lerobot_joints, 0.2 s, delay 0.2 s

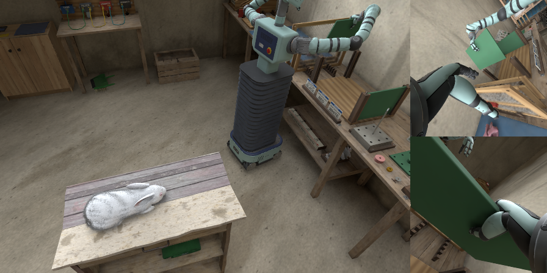R joints 83 58 -45 72 149 -96 -13, 540 -169 455, 5 21 -98, 20 96 21, 6, tips 13 27 104, 18 46 105, 3 46 105. L joints 29 82 15 120 145 -86 12, 358 255 465, 16 -30 -94, -47 82 -34, 81, tips 13 10 103, 18 -89 104, 3 -89 105. Torso joints 347. Base. Camera -1283 -1410 1241, 32 63 -71, 89 -45 0
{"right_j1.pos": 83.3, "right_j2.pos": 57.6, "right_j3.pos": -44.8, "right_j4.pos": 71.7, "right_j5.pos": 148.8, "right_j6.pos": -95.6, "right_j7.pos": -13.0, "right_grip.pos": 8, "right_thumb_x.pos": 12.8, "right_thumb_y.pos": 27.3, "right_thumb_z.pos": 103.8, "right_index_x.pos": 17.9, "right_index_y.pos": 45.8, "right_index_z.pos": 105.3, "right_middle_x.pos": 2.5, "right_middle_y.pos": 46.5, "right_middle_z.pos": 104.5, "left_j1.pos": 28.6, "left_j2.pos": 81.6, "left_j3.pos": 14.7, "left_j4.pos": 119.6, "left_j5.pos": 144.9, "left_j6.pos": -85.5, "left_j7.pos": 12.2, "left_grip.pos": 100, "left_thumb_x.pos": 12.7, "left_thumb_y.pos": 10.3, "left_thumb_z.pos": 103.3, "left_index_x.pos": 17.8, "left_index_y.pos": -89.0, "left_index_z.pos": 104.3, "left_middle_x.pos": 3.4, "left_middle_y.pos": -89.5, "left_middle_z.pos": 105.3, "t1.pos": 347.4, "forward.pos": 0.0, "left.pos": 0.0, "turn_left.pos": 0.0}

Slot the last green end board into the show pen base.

{"right_j1.pos": 74.0, "right_j2.pos": 63.1, "right_j3.pos": -39.8, "right_j4.pos": 72.8, "right_j5.pos": 153.9, "right_j6.pos": -94.2, "right_j7.pos": -21.9, "right_grip.pos": 0, "right_thumb_x.pos": 15.4, "right_thumb_y.pos": 54.4, "right_thumb_z.pos": 91.0, "right_index_x.pos": 16.1, "right_index_y.pos": 25.8, "right_index_z.pos": 94.3, "right_middle_x.pos": 3.6, "right_middle_y.pos": 37.4, "right_middle_z.pos": 99.8, "left_j1.pos": 28.7, "left_j2.pos": 81.6, "left_j3.pos": 14.7, "left_j4.pos": 119.5, "left_j5.pos": 144.9, "left_j6.pos": -85.6, "left_j7.pos": 12.2, "left_grip.pos": 100, "left_thumb_x.pos": 12.7, "left_thumb_y.pos": 10.2, "left_thumb_z.pos": 103.3, "left_index_x.pos": 17.8, "left_index_y.pos": -89.0, "left_index_z.pos": 104.3, "left_middle_x.pos": 3.4, "left_middle_y.pos": -89.4, "left_middle_z.pos": 105.3, "t1.pos": 346.5, "forward.pos": 0.0, "left.pos": 0.1, "turn_left.pos": 0.0}
